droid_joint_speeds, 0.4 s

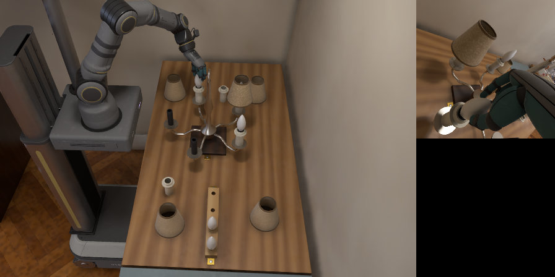R joints -14 24 36 108 125 -71 -53, 409 206 230, 0 0 -100, 65 -76 0, 20, tips 11 16 105, 16 59 105, 6 38 58. Torso joints 590. Base. Camera 481 -927 1165, -2 65 -76, 100 4 1

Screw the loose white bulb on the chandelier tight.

[0.00, 0.00, 0.00, 0.00, 0.00, 0.00, 0.00, 0.97, -0.002, 0.032, -0.001, 0.004, -0.030, -0.004, 0.000, 0.000, 0.000, 0.000, 0.000, 0.000, 0.000]
